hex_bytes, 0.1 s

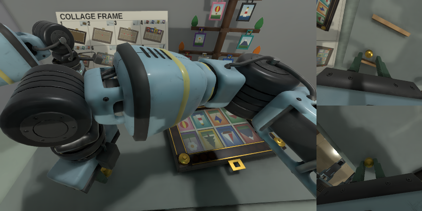R -118 309 105, -2 100 0, 26 0 97, 25. L -271 315 363, 0 100 0, 23 0 -97, 39. Base. Camera 373, 0 70 71, 100 0 0

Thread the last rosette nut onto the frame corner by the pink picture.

73F8B67A68077FF6ADD29800800800800800800A43800800800
